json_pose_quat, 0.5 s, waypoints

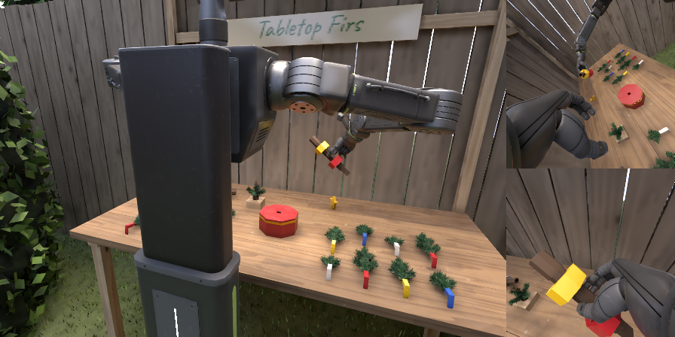R 531 -242 284, -7 65 -76, 99 -7 -15, 20, tips 13 21 104, 20 53 105, 5 54 105, -8 36 47, -18 35 43. L 479 198 444, 0 1 -100, -17 99 1, 45, tips 13 -11 105, 20 -68 106, 5 -68 105, -8 -34 56, -17 -33 50. Base. Camera -557 -318 541, 90 33 -29, 34 -94 0
{"right": {"position": [0.531, -0.242, 0.284], "rotation": [0.284, -0.705, -0.618, -0.200], "gripper": 0.020, "thumb": [0.013, 0.021, 0.104], "index": [0.020, 0.053, 0.105], "middle": [0.005, 0.054, 0.105], "ring": [-0.008, 0.036, 0.047], "little": [-0.018, 0.035, 0.043]}, "left": {"position": [0.479, 0.198, 0.444], "rotation": [0.002, 0.084, -0.996, -0.003], "gripper": 0.045, "thumb": [0.013, -0.011, 0.105], "index": [0.020, -0.068, 0.106], "middle": [0.005, -0.068, 0.105], "ring": [-0.008, -0.034, 0.056], "little": [-0.017, -0.033, 0.050]}, "base": [0.000, 0.000, 0.000]}

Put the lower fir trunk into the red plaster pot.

{"right": {"position": [0.428, -0.071, 0.200], "rotation": [0.476, -0.644, -0.498, -0.332], "gripper": 0.005, "thumb": [0.015, 0.032, 0.102], "index": [0.019, 0.048, 0.104], "middle": [0.005, 0.050, 0.104], "ring": [-0.008, 0.036, 0.046]}}
